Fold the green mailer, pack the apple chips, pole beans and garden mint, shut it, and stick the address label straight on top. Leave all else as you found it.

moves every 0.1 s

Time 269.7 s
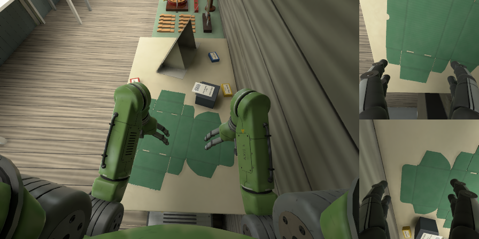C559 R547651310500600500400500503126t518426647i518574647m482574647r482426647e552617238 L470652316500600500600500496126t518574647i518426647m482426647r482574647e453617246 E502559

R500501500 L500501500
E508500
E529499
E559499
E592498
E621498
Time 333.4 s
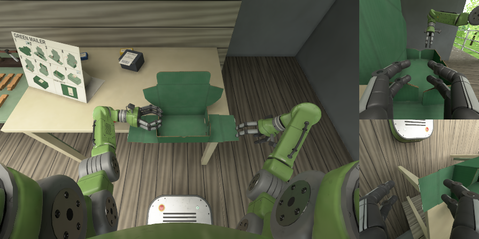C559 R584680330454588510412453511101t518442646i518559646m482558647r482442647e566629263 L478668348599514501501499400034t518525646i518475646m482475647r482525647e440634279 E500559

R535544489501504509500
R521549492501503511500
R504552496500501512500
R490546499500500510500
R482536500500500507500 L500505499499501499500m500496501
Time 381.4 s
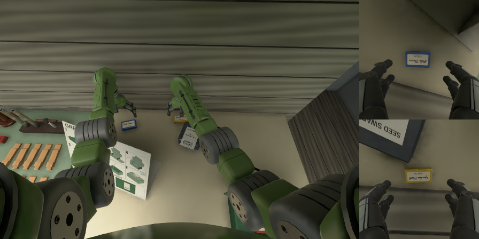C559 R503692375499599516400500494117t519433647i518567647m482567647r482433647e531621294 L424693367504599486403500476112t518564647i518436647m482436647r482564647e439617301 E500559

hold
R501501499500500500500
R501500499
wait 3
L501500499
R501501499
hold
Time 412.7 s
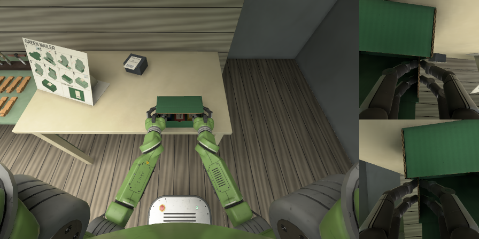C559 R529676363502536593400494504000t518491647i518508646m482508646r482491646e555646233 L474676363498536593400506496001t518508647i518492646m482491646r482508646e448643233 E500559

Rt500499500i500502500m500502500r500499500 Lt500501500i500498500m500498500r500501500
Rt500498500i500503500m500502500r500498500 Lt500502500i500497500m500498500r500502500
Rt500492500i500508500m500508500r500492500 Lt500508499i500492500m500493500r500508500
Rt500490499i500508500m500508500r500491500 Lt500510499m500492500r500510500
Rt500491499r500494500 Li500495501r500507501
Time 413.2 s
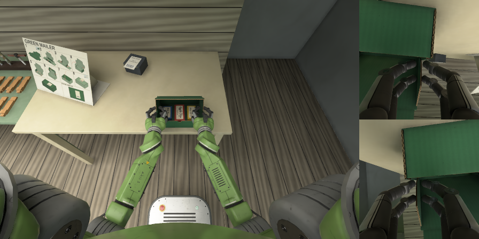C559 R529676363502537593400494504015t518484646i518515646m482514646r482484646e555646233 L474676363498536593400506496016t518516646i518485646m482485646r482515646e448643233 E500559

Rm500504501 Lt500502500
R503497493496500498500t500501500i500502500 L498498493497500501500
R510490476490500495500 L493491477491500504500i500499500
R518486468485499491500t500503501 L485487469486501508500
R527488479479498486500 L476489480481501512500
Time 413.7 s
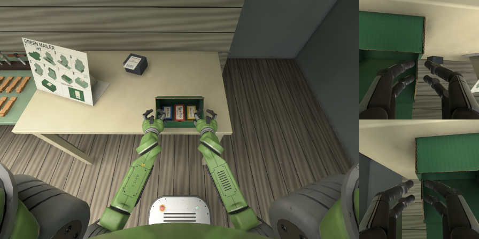C559 R533673355504548588400501504020t518482646i518518646m482518647r482482646e557643228 L470673355496547588400500496021t518518646i518482647m482482646r482518647e446639228 E500559

R527487495475495482500 L470495500475501512500
R518480501475489480500 L469499521471501507500
R508470501477483480500t500495500i500504500m500504500r500495500 L471500537471500500500t500505500i500495500m500495500r500505500
R499461498480479480500t500493500i500507500m500507500r500493500 L476500548472500492500t500510500i500489500m500489500r500511500
R493455495482477481500 L483499555475500485500t500515500i500485500m500485500r500515500
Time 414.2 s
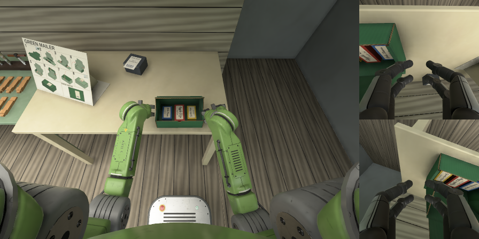C559 R541660352509576565408532475027t518478647i518521646m482521647r482478646e551637240 L456673366495581558400493500030t518524646i518477647m482477647r482523647e453634254 E500559

R490453495482476481500 L493501559481500482500t500512500i500487500m500487500r500513500
R488456496483476482500 L501505559486501481500
R484462497486477484500 L506507555490501482500
R479468498488478486500 L508507549492501483500
R463477500492477488500 L522509535494501487500
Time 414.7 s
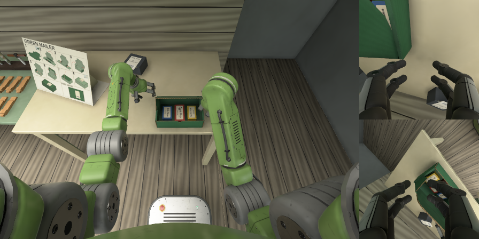C559 R534640350511588547440543433034t518475647i518525646m482525647r482475646e546627258 L457675395524591534403525500055t518535646i518465647m482465646r482535647e448618296 E500559

R445486503496475490500 L538510520496500490500
R435493505499474492500 L533510507
R433494505500474493500 L516505501500500498500
R432495505500474493500
R433495505500474493500
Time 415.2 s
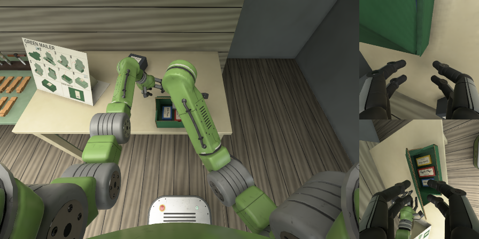C559 R501635353504588547484547413034t518475647i518525646m482525647r482475646e534621269 L468678400532590530406534500055t518535646i518465647m482465646r482535647e450613305 E500559

R453497504500482496500
R480498502
hold
R502500498
L501500499
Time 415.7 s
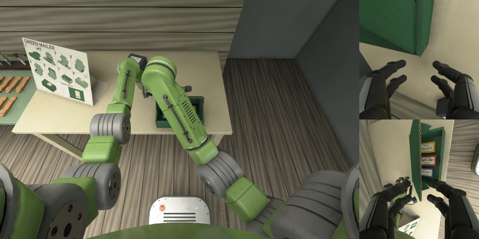C559 R489633354500588547500547412034t518475647i518525646m482525647r482475646e529619272 L468678400532590531406534500055t518535646i518465647m482465646r482535647e450613304 E500559

R501501499500500500500
R500506501504500500500 L500501498
R500518505515500500500 L500504495
R501526507524500500500 L501505492
R502525506525501500500 L502505491501501500500
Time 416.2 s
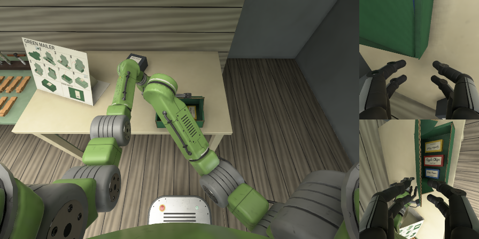C559 R489639356500579562500562421034t518475647i518525646m482525647r482475646e532628266 L469679399532590531406534500055t518535646i518465647m482465646r482535647e451615303 E500559

R501519504521500500500t500505500i500496500m500495500r500504500 L502505492
R500511502512500500500m500494500
Rt500506500i500496500m500494500r500504500
Rt500506500i500496500m500494500r500504500
Rt500505500i500496500m500494500r500504500
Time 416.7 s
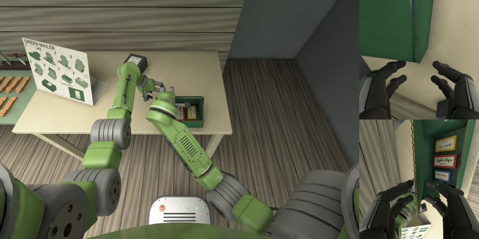C559 R489644358500566575499575434022t518483647i518521646m482518647r482480646e537635259 L469681397533589531406534501055t518535646i518465647m482465646r482535647e450616301 E500559

R501500499t500505500i500496500m500494500r500504500
Rt500505500i500496500m500494500r500504500
Rt500505499i500496500m500494499r500504500
Rt500505499i500496500m500494499r500504500
Rt500503500i500496500m500494500r500504500
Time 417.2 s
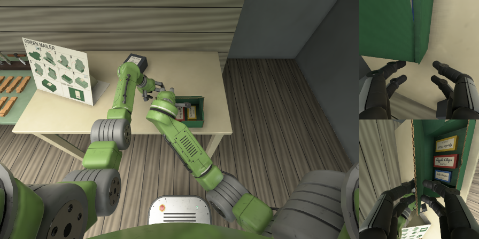C559 R489644359500566576499576434009t518490646i518515646m482510646r482486646e537635259 L469681397533589531406534501055t518535646i518465647m482465646r482535647e450616301 E500559

Rt500499500i500496500r500504500
Ri500495500m500500501r500504500
Ri500495500m500501499r500505500
Ri500495500r500505500
Ri500495500r500499500
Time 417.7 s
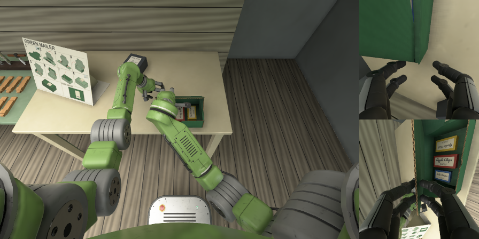C559 R489644359500566576499576434003t518489646i518508647m482508646r482491647e537635259 L469681397533589531406534501055t518535646i518465647m482465646r482535647e450616301 E500559

Rt500503499i500497498m500495498r500504498
R500502498505500500500t500509496i500488493m500485494r500514493
R501504497518500500500t500515493i500480488m500477489r500524488
R501507494528500500500t500517492i500477487m500476487r500526486
R501509492532500499500i500479488
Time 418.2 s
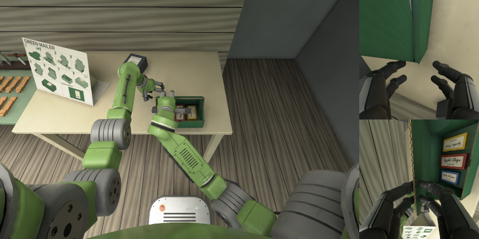C559 R490645358501548588499588452000t518491646i518504645m482505645r482491646e542639252 L469681397533589531406534501055t518535646i518464647m482465646r482535647e451616301 E500559

R501510492533500499500
R500512493532500500500i500480489r500526485
R499515493530500500500t500517491m500478488
R499516494527499500500 L500501499
R499517496523499500500 L500501498
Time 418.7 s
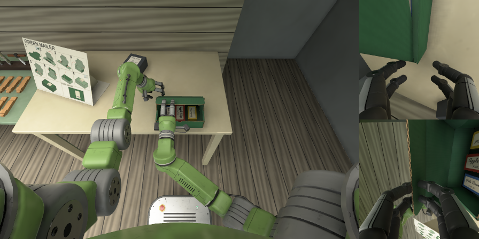C559 R490650355501498600500600502000t518490646i518504645m482505645r482491647e549647245 L469681397533589531406534501055t518535646i518464647m482465646r482535647e450616301 E500559

R499519499517499500500 L500502498
R499520502512499500500 L500503498
R499522505507499500500i500482490m500479488 L500504497
R499523509503500500500 L500505496
R500521512
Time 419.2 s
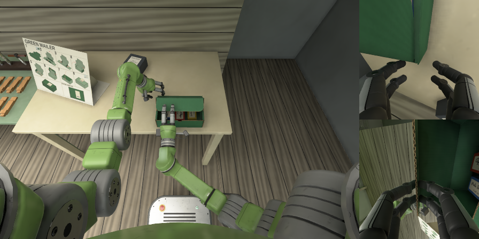C559 R489658356501479598500598521000t518491646i518504645m482504645r482491646e546649248 L469680398533589532406535500055t518535646i518464647m482465646r482535647e450617301 E500559

R500518512t500510495i500489494m500487493r500516492 L500506496
R500515508498500500500t500501500i500496498m500496498r500502500 Li500501500
R500512505497500500500t500498501i500498499m500498499r500499501 L500505497
R500512504496500500500t500497501i500498498m500499498r500498501
R500511506495500500500t500498500i500499498m500499498r500499500
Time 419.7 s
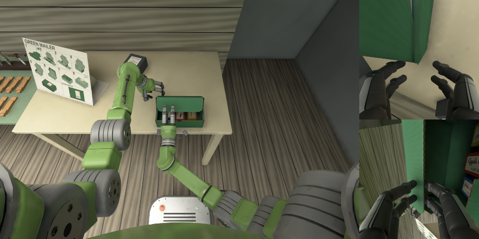C559 R489664359501480598500598520004t518487647i518507646m482507647r482487647e543649251 L469680398533589532406535500056t518535646i518463646m482465646r482535647e450617301 E500559

R500510506495500500500t500499499i500500498m500500498r500500499 Li500502500
R500510505494500500500t500495499i500508499m500509499r500497499
R500509505491500500500t500489499i500516500m500517500r500492499
R500508504489500500500t500484499i500523500m500524500r500488498 Li500503500
R500505503487501500500t500485499i500515501m500514501r500490498
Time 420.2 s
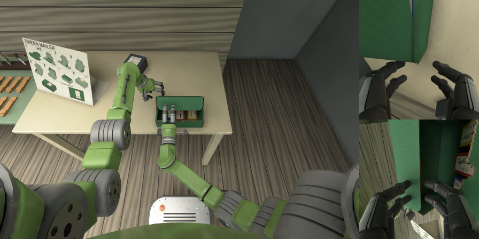C559 R489668361500492600500600508033t518473646i518523645m482524646r482472647e544649250 L469680397533589532406535500056t518535646i518463646m482465646r482535647e450616301 E500559

R501500499483501500500t500489500i500506501m500505501
R501487491475501501500t500501500i500495500m500495499r500505499 L501504498i500504500
R501476483469500501500t500510499i500490498m500490498r500513499 L501503498
R500472480466500500500t500511499m500491498r500513499 L501502499
R499472481466499500500i500495499 L500501500i500504500
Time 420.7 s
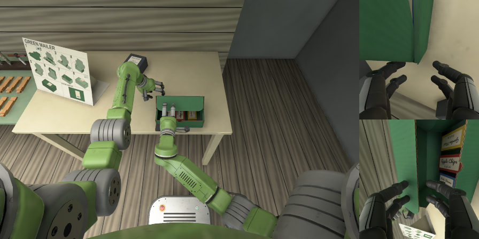C559 R490661355502535594499594465033t518473645i518521645m482522645r482473645e548644247 L469680398533589531406535500056t518535646i518464647m482465646r482535647e450616302 E500559

R497470485466499500500t500504500r500506500e480484520 L500501500
R497469491466500500500t500504500r500505500
R498469500466500500500t500496502i500509502m500509502r500494502
R499472509465499500500i500509502
R499475520466499500500
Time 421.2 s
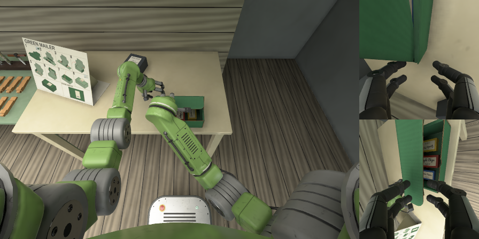C559 R489648352500582558499558418036t518473647i518526646m482526646r482474646e534632263 L469680398533589531406534501054t518535646i518465647m482465646r482535647e450616302 E500559

R501479523471500500500
R502487515483500500500
Li500501500
hold
hold
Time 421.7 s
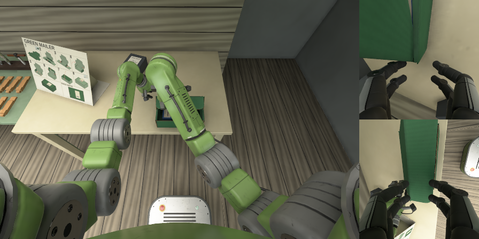C559 R489643357500594534500534406040t518472647i518528646m482528646r482472647e528619278 L469680397533589531406534501054t518535646i518466647m482465646r482535647e450616301 E500559

hold
hold
Li500499500
hold
hold
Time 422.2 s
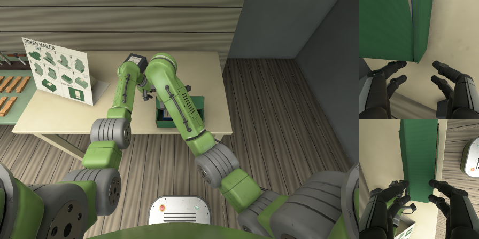C559 R489643357500594534500534406040t518472647i518528646m482528646r482472647e528619278 L469680397533589531406534501054t518535646i518466647m482465646r482535647e451616301 E500559

R501504506499500500500 L501500499i500499500
R501508513 L502501499
R501512515498500500500
R502514512
R501514506 L501501499
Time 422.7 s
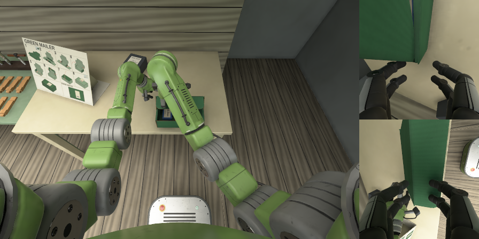C559 R490647363501595531500531405040t518472647i518528646m482528646r482472647e527618283 L469681397533589531406534501055t518535646i518465647m482465646r482535647e451616301 E500559

R501514501
R501514500 L501500499i500499500
R501515502
R500514505
R500515506502501500500
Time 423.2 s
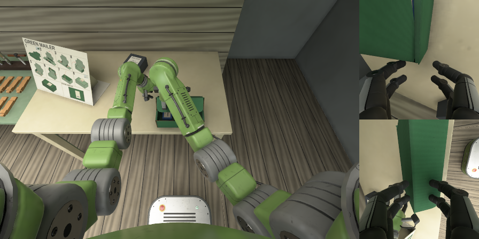C559 R490654365500595531500531405041t518472647i518529646m482529646r482472647e527621283 L469681398533589531406534501055t518535646i518464647m482465646r482535647e451616302 E500559

R500515504505501500500 L500501499
R501517501507500500500 L500501498
R501517499507500500500 L500501497i500501500
R501517498507500500500m500498501 L501501497i500501500
R500516496508500500500i500498501 L501502497
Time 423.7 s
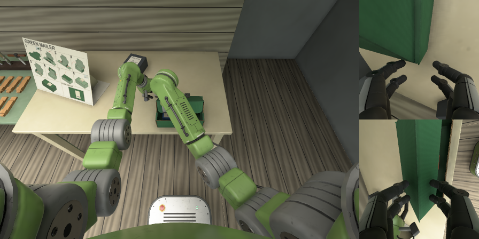C559 R490661366501592540499540408042t518472647i518530646m482530647r482472647e529627279 L469680397533589531406534500056t518535646i518464647m482465646r482535647e451616301 E500559

R500515494509500500500 L501503497
R501512495m500497500 L500503497
R501510497 L500504496i500501500
R500510498500500500500i500498500
R500512497498500500500 L500505496
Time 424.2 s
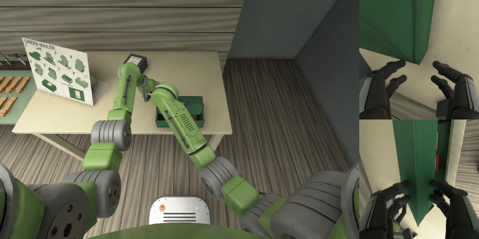C559 R490667364501588547499547412042t518472647i518529647m482529647r482471647e531632273 L469680397533589532406535500056t518535646i518464647m482465646r482535647e451617301 E500559

R501513496i500497499 L501505495
R501513495t500500499m500497499 L501505495i500502500
R500514494504500500500 L501506495
R500515493507500500500t500498500i500499499m500499499r500498500 L501506495
R501513492500500500500t501497500i500501499m500500499r500497500
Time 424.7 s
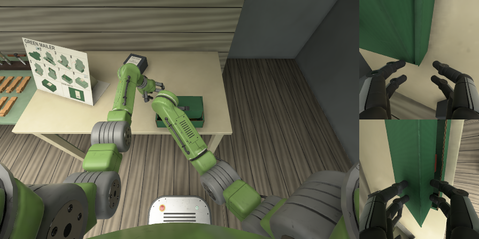C559 R490672362501587550499550413045t518469646i518531647m482531647r482469647e533635269 L469681396533589532406535500056t518535646i518464647m482465646r482535647e451617300 E500559

R501510491489500500500t501496500i500501499m500501499r500497500 L500505495
R500507493482500500500t500496500i500502499m500502499r500496500 L500506496i500503500
R500507494479500500500t500496500i500503500m500503500r500496500
R500506494480500500500t500495500i500505500m500505500r500496500 L501506497
R500508494483500500500t500496500i500505501m500505501r500497500 L501506496i500504500
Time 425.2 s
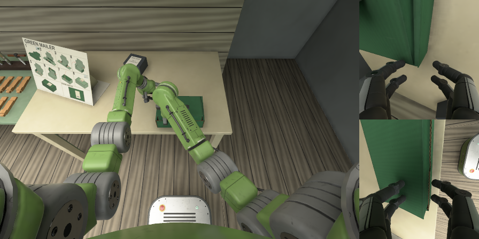C559 R490676357501597524499524403057t519462646i518535646m482535646r482461647e530629278 L469681396533589531406535500057t518535646i518463646m482465646r482535647e451618299 E500559

R500510494488500501500t500497500i500505500m500505500r500496500
R501512494493500501500i500504500m500504500 L500506496i500504500
R501513495 Li500505500
R501513497501500499500t500501500r500502500
R500510498r500503500 L501505497
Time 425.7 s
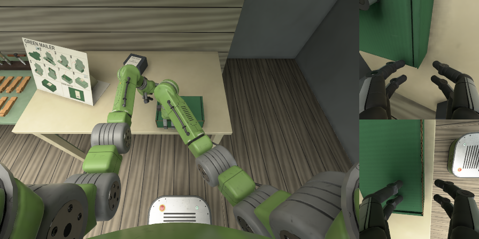C559 R490682355500599514499514401065t519459646i518540646m482540646r482455646e529628280 L469682395533589531406535500057t518535646i518463646m482465646r482535647e450618299 E500559

R500506499r500504500
Rr500505500 Li500506500
Rr500506501
Rr500507501
Rt499499500
R500503498r500508501 L500502498
R500489498498499500500r500508501 L500490498i500506501
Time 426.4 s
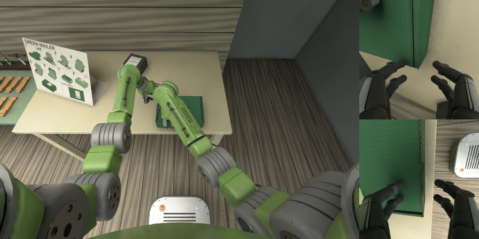C559 R489682355500599515499515401065t518459646i518540646m482540646r482457647e529628280 L469681395533589531406535500054t518535646i518465647m482465646r482535647e450618299 E500559

R500473498r500509500 L500475499
R500461500t501500500r500502500 L500463500i500499500
R501462499r500498500 L501464498i500496500
R501475499r500496500 L501477498
hold
